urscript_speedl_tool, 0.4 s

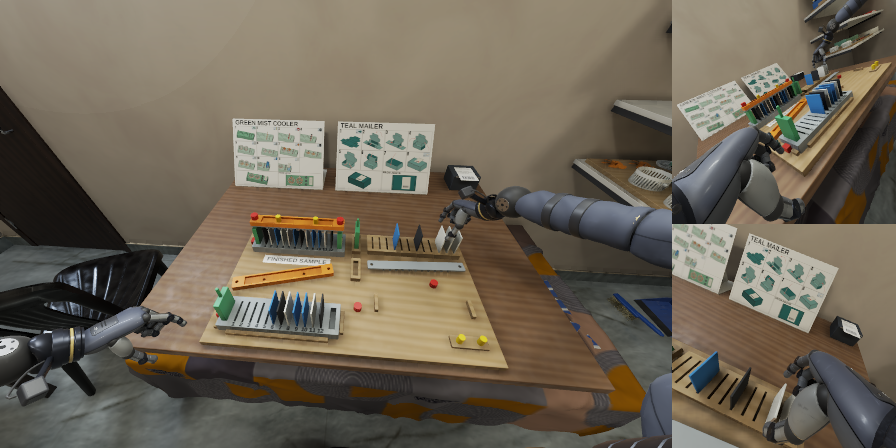R 340 512 565, -32 95 3, 8 0 100, 46, tips 16 5 124, 15 89 125, 6 43 74, -10 40 66, -22 39 59. L -379 555 239, 42 90 10, -52 32 -79, 47, tips 15 -4 124, 15 -88 126, 6 -43 74, -10 -40 66, -22 -39 59. Base. Head -10 41. Camera 1437, 0 66 75, 100 0 0

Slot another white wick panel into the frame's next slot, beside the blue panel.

speedl(in_tool([-0.025, 0.005, 0.049, 0.01, 0.01, 0.00]), a=5) # right
rq_move(131) # right
set_thumb([0.000, 0.000, 0.000]) # right
set_index([0.000, 0.000, 0.000]) # right
set_middle([0.000, 0.000, 0.000]) # right
set_ring([0.000, 0.000, 0.000]) # right
set_little([0.000, 0.000, 0.000]) # right
speedl(in_tool([0.000, 0.000, 0.000, 0.00, 0.00, 0.00]), a=5) # left
rq_move(131) # left
set_thumb([0.000, 0.000, 0.000]) # left
set_index([0.000, 0.000, 0.000]) # left
set_middle([0.000, 0.000, 0.000]) # left
set_ring([0.000, 0.000, 0.000]) # left
set_little([0.000, 0.000, 0.000]) # left
set_base([0.000, 0.000, 0.000])
set_head([0.00, 0.00])
